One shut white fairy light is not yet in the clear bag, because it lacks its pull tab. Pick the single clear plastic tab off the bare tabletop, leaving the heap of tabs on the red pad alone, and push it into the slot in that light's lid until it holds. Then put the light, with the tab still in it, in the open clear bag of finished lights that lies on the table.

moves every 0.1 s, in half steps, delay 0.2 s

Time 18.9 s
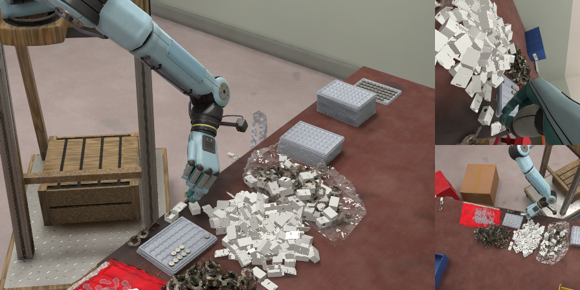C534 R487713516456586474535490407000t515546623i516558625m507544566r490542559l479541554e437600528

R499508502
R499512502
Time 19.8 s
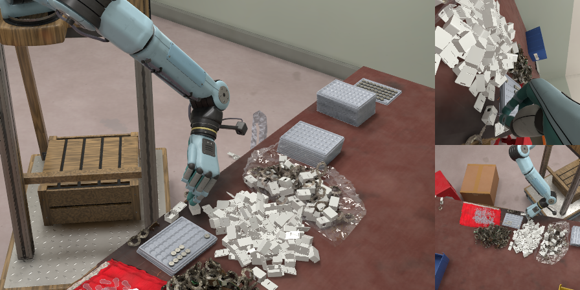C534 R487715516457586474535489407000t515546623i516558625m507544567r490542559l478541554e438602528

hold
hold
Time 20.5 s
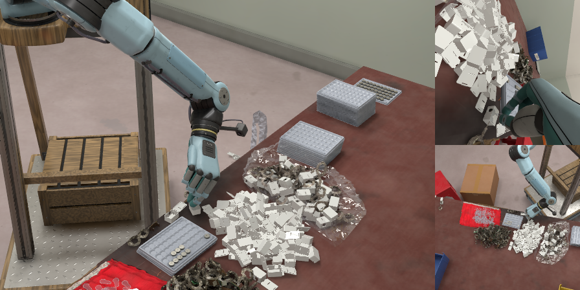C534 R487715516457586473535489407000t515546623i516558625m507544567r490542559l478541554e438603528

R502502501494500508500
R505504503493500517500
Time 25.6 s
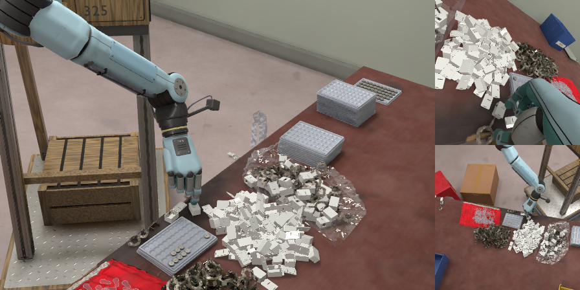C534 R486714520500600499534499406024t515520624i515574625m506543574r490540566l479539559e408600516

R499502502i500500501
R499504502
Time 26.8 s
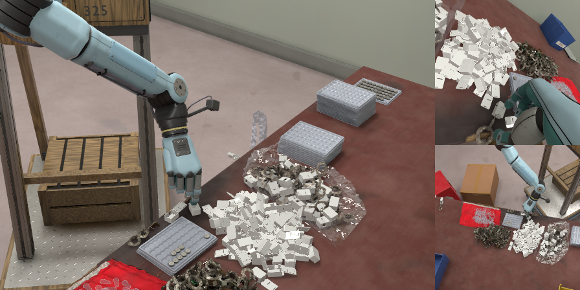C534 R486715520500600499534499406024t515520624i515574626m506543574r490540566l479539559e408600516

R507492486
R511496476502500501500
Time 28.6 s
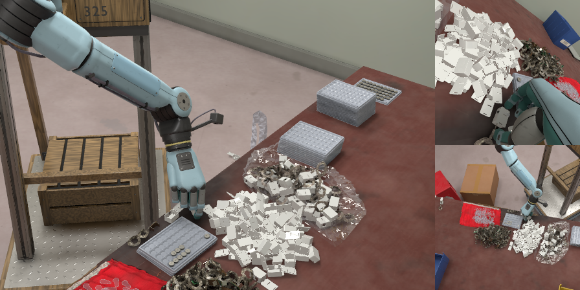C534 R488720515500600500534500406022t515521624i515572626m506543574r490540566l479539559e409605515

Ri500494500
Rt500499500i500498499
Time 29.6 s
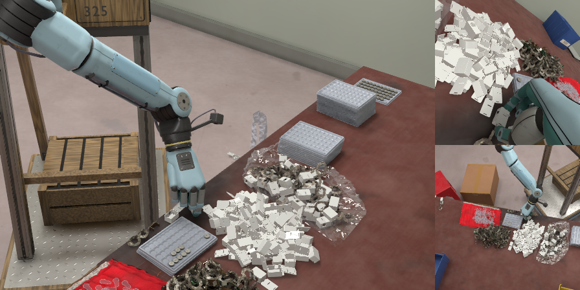C534 R488720515500600500534500406014t515525624i515565625m506544571r491540562l479540556e409605515

hold
R500496500m500500497r500501497l500501498
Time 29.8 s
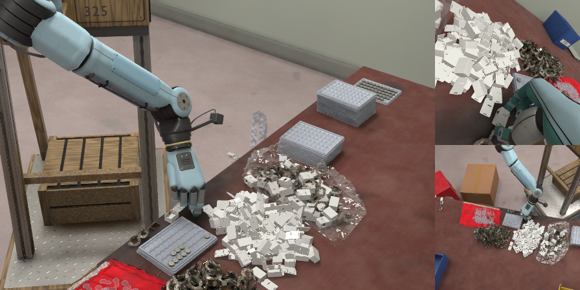C534 R488720515500600500534500406014t515525624i515565625m506544569r491540561l479540555e409605515

R500492500
R500484500m500500497r499501498l500501498
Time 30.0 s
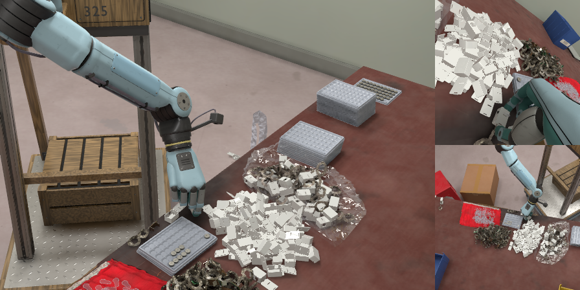C534 R488720515500600500534500406014t515525624i515565625m506544567r491540559l479540554e409605515

R499466502500498500500
R501446503500494500500
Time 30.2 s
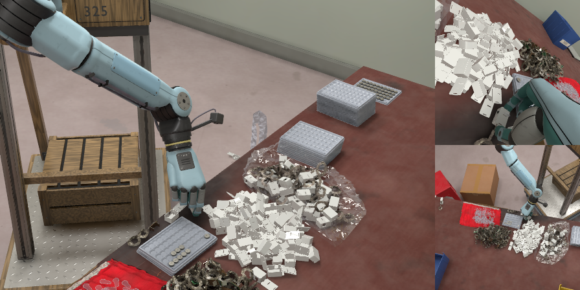C534 R488720515500600500534500406014t515525624i515565625m506544565r491541557l479541552e409605515

R502418504500490500500m500501499r500502499l500501499e481432511
R506394506500488500500e475414517
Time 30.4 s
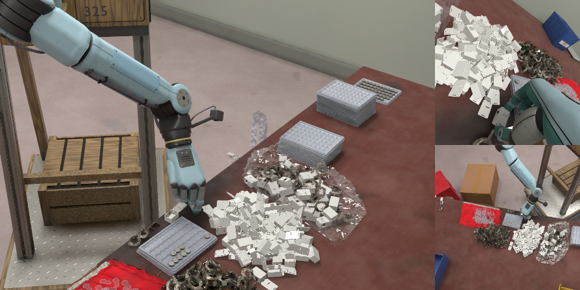C534 R488717515500600500535500406014t515525624i515565625m506544564r490541557l478541551e409603515

R517380511500486500500e477404523
R528380519500484500500e487404530
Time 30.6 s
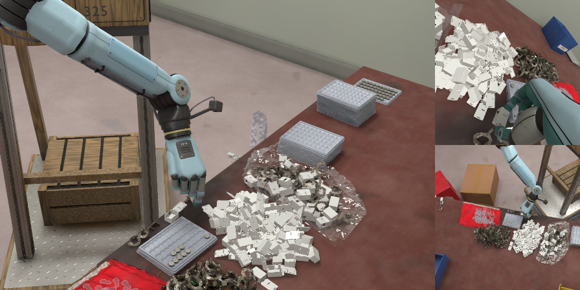C534 R488710515500600500538500407014t515525624i515565625m506544563r490542556l478542551e408598516

R551392529502484501500e510422533
R569406541500484500500
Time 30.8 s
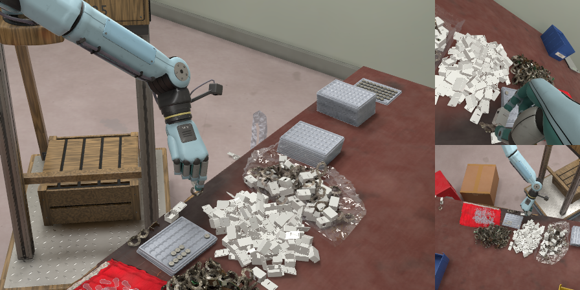C534 R490699516500600500541500409014t515525624i515565625m507545563r490543556l478542551e405589518

R587424550500486500500
R596442554500486500500
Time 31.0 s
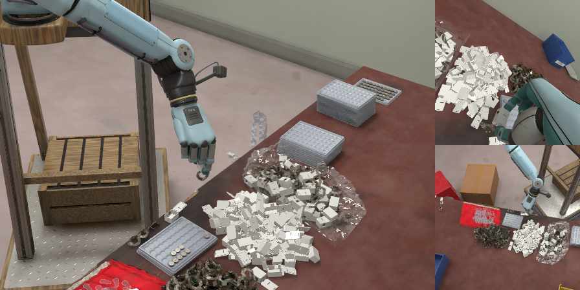C534 R494690518500600501546501411014t515525624i515565625m507545563r490543556l478542551e405582521

R605458559500486500500e573498527
R606470561500486500500
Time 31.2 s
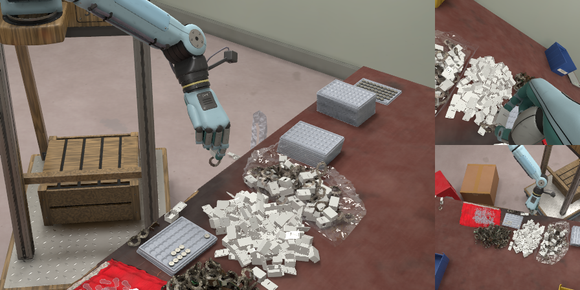C534 R502684522500600500550500413014t515525624i515565625m507545563r490543556l478542551e409577524

R608480562500486500500
R610488563501484498500
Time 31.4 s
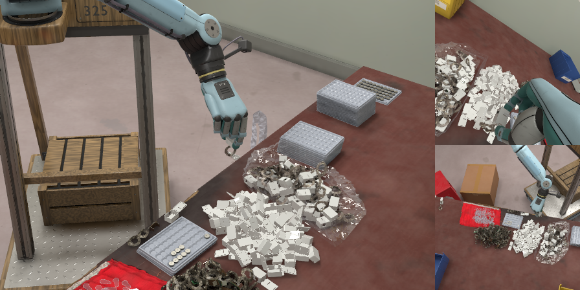C534 R511681527499600500553501415014t515525624i515565625m507545563r490543556l478542551e416576527

R610500563501484498500e586532530
R607510563501484498500e586542530
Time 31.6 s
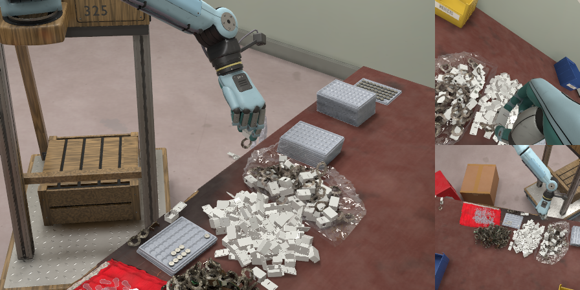C534 R521679532499600501557501418014t515525624i515565625m507545563r490543556l478542551e423578529

R605524562498486499500e587554531
R600536559498486499500
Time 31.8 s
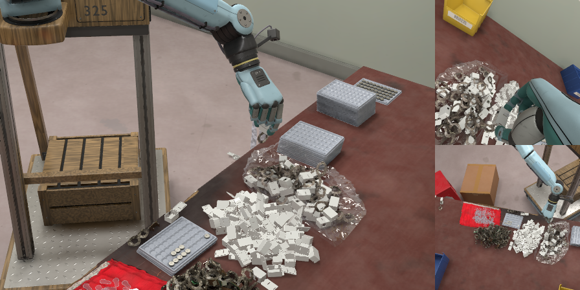C534 R531679538499600501561501421014t515525624i515565625m507545563r490543556l478542551e430580531

R590560552498486499500
R575578542500486500500
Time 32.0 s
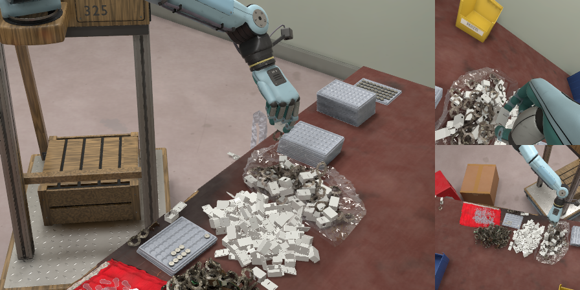C534 R540682543499600501564501423014t515525624i515565625m506545563r490543556l478542551e438584534

R552588527501490498500
R532588514
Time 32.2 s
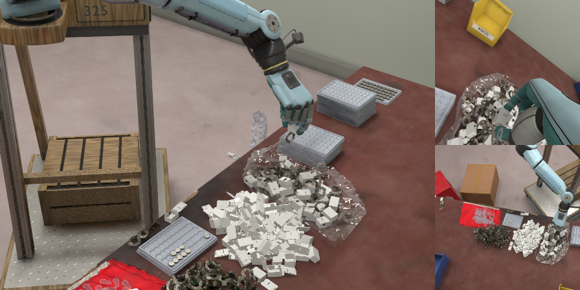C534 R548687547499600501568501426014t515525624i515565625m506545563r490543556l478542551e445590537

R514576504499498497500e522562503
R508564498
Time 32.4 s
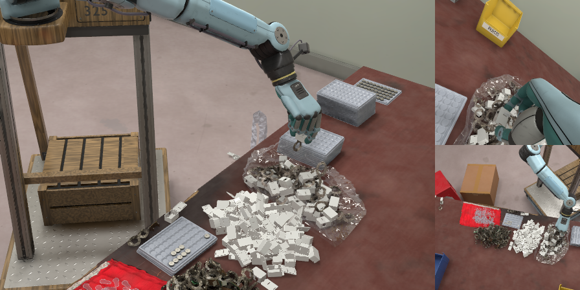C534 R552695549499600501570501428014t515525624i515565625m507545563r490543556l478542551e451596539

R511544491
R517530485
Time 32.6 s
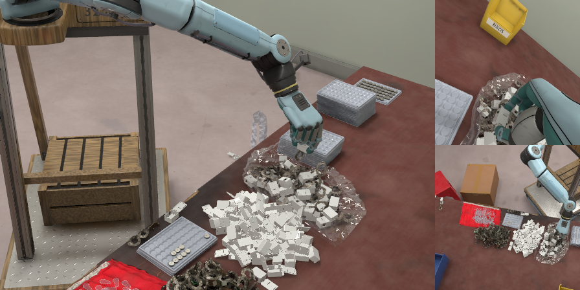C534 R554702550499600501570501429014t515525624i515565625m507545563r490543556l478542551e453602540

R522518478
R523518477
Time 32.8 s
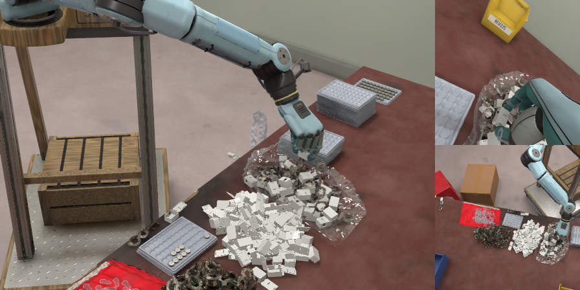C534 R555706549500600501570501429014t515526624i515565625m506545563r490543556l478542551e454606540

R523514477
R519514479
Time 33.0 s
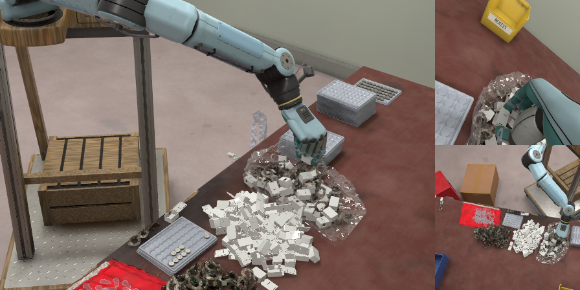C534 R557708547500600501570501429014t515526624i515565625m507545563r490543556l478542551e456608541

R512510486
hold
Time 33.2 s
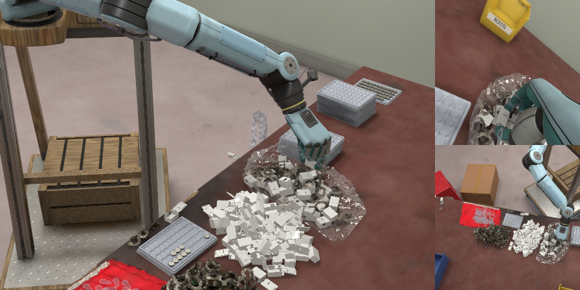C534 R559710544500600501570501429014t515526624i515565625m507545563r490543556l478542551e457610541

hold
hold
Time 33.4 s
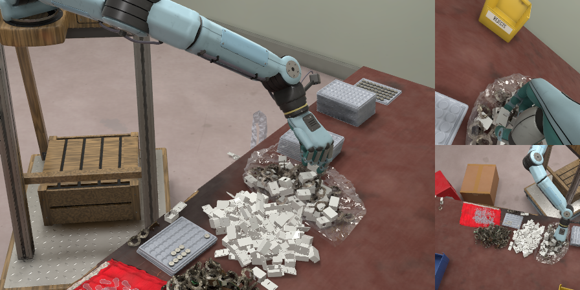C534 R560711543500600501570501429014t515526624i515565625m507545563r490543556l478542551e457612542

hold
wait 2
R501496503
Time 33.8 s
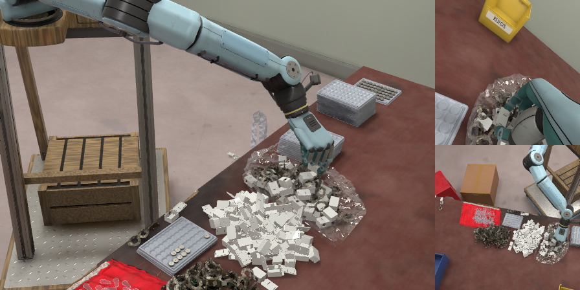C534 R560711543500600501570501429014t515526624i515565625m507545563r490543556l478542551e457612542

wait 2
R499496502
hold
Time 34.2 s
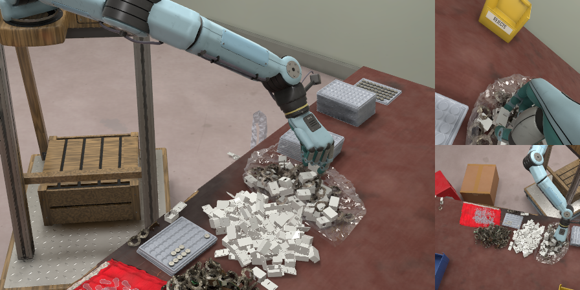C534 R560711543500600501570501429014t515526624i515565625m507545563r490543556l478542551e457612542

hold
hold
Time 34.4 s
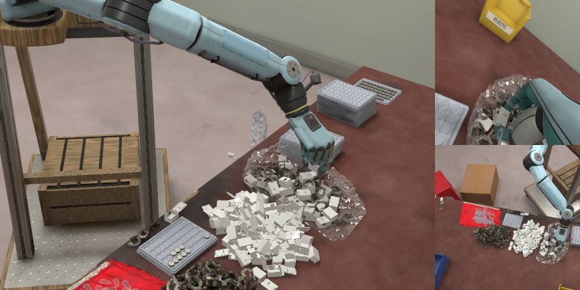C534 R560711543500600501570501429014t515526624i515565625m507545563r490543556l478542551e458612542

hold
hold
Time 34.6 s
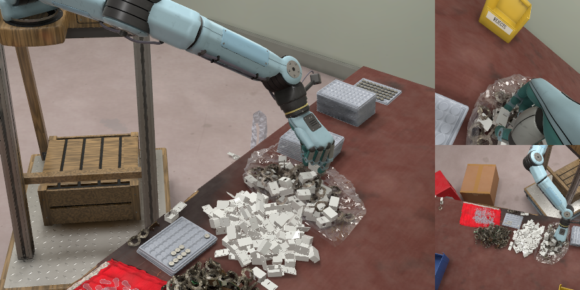C534 R560711543500600501570501429014t515526624i515565625m507545563r490543556l478542551e458612542

hold
R500498500
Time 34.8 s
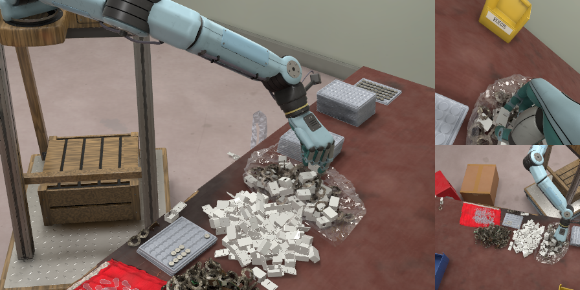C534 R560711543500600501570501429014t515526624i515565625m507545563r490543556l478542551e458612542

R501502498
R503506495
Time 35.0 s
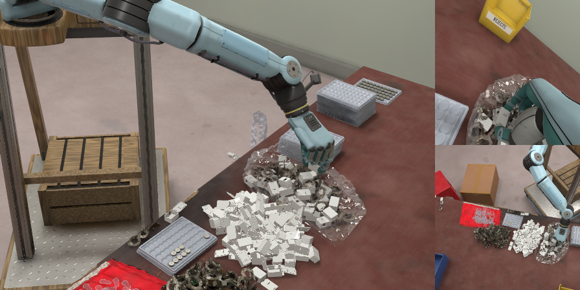C534 R560711543500600501570501429014t515526624i515565625m506545563r490543556l478542551e457612542

R503508495
R506508494
